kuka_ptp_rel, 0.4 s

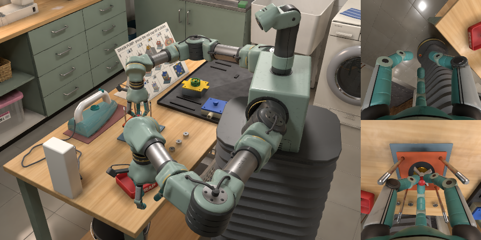R joints 83 26 -90 76 -129 103 -32, 589 -158 96, 2 -1 -100, -64 -77 -1, 9, tips 0 -11 146, 12 7 146, -10 6 146. L joints 118 82 -107 127 -121 119 -28, 337 402 223, 0 0 -100, 84 -54 0, 37, tips 0 27 146, 23 -13 146, -23 -13 146. Torso joints 431. Base. Camera 14 1153 1060, 23 -79 -57, -96 -28 0

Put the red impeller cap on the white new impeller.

R: PTP_REL {A1 0.04, A2 -0.02, A3 0.00, A4 -0.08, A5 0.03, A6 0.03, A7 -0.07}
R: GRIP(14.1)
R: SET_thumb({thumb_x -1.0, thumb_y -13.2, thumb_z 5.1})
R: SET_index({index_x 18.3, index_y 10.5, index_z 9.8})
R: SET_middle({middle_x -15.5, middle_y 6.6, middle_z 7.0})
